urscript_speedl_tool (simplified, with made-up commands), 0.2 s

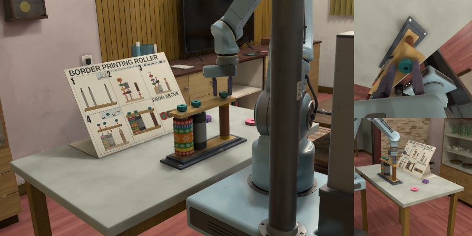R 149 312 1267, 0 100 0, 100 0 6, 36. Base. Camera 489, -2 30 96, 100 5 0

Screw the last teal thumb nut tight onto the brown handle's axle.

speedl(in_tool([0.002, 0.000, 0.000, 0.00, 0.01, -0.03]), a=5)
rq_move(128)
set_base([0.000, 0.000, 0.00])
